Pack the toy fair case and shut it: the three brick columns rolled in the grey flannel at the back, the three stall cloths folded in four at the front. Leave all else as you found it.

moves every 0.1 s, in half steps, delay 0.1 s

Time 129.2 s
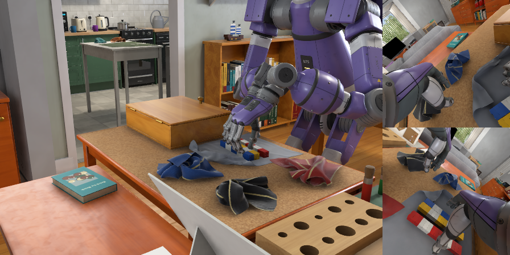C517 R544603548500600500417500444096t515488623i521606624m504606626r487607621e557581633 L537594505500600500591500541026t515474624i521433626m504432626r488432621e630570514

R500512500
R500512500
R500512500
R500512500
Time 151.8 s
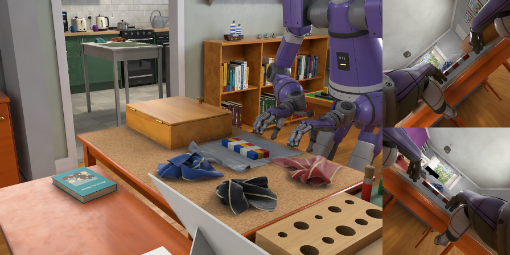C517 R569616589452582468440443443075t515502624i521592625m504592625r488592622e602574693 L591616556452582468575557534075t515498625i521408625m504408625r488408621e706575583

R478502483 L475502483
R484506487 L482504488
R488508492 L488508492
R492510497 L493510496
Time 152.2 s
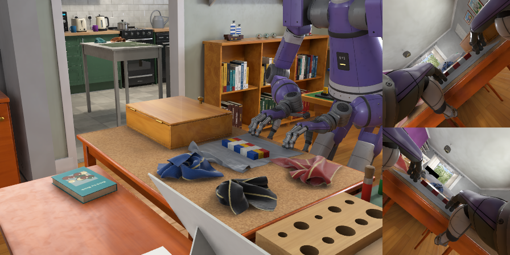C517 R565617586452582468440443443075t515502624i521592625m504592625r488592622e601575690 L587617553453582468575557534075t515498625i521408625m504408625r488408621e702577580

R497510498 L495510497
R498506499 L497506498
R498502499 L499504497
hold
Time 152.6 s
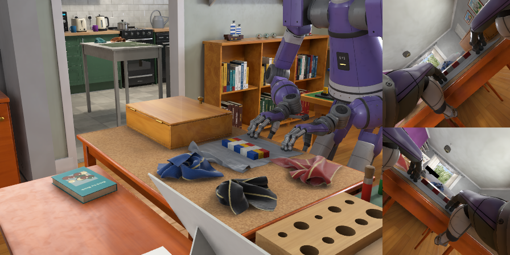C517 R565618586452582468440443443075t515502624i521592625m504592625r488592622e601575690 L586618552452582468575557534075t515498625i521408625m504408625r488408621e701578581

Li500501500
hold
R500502500
L500502500
R500504500
R500506500
R500508500 Li500502500
Ri499498501 L500502500
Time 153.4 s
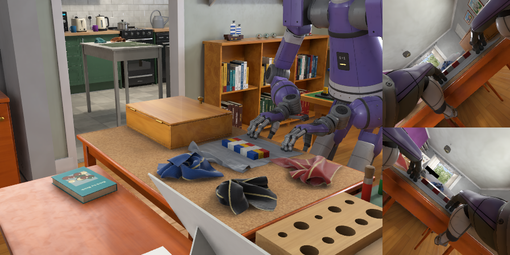C517 R565618586452582468441443443076t515502624i521593625m504592625r488592622e601575689 L586618552452582468575557534075t515498625i521407625m504408625r488408621e701578581

hold
Li501503500
Ri500496500
Ri500495500m500499500
R499506502 Li500503501
Ri501494501
Ri501494501
Ri501493501
Rm500499501
Ri500492501 Li500504500
